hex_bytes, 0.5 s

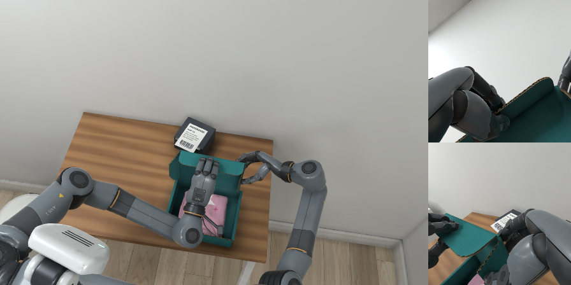R 173 1122 703, -79 57 -21, -25 1 97, 41, tips 16 19 123, 26 77 125, 6 76 125, -15 76 121. L 80 1080 701, 22 22 95, -9 97 -21, 0, tips 17 -39 123, 24 -53 125, 6 -53 124, -13 -52 121. Base. Camera 1323, 6 81 59, 100 -8 0

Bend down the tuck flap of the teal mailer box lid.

7D07F97B38117FA7ED9DA8087E580B8067F0801800800800800800800800800800800800800FF3800800800800800800800800800800800800800800800
